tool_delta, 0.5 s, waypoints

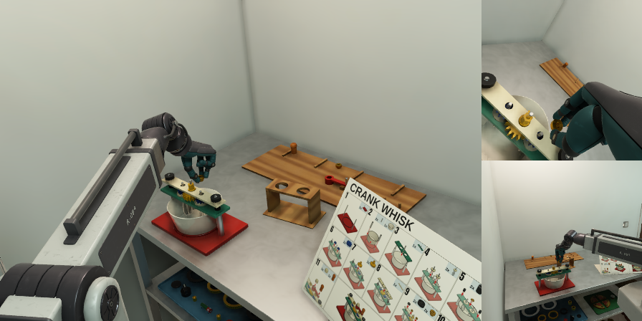R -188 650 1162, 2 100 3, 61 -4 79, 12, tips 15 33 122, 24 61 123, 7 59 122, -8 28 64, -17 31 56. Base. Camera 1701, -5 47 88, 99 11 0

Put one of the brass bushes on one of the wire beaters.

R502497512500500500488t503514495i498492498m499498500r500500499l501500501 B500500500
